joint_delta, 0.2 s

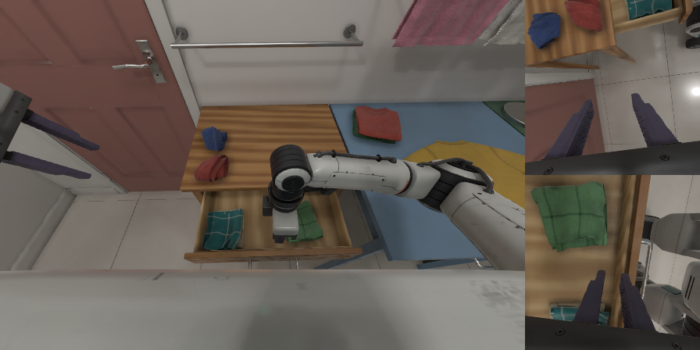R joints 59 23 -81 119 72 -100 5, 276 -46 835, -14 0 -99, -99 3 14, 24. L joints 68 94 -56 118 100 -82 -65, 392 403 1012, 26 -17 -95, -97 -3 -26, 60. Torso joints 368. Base. Head 0 56. Camera 141 0 1325, 56 0 -83, 0 -100 0

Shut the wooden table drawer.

R505493485518518505522500 E500499
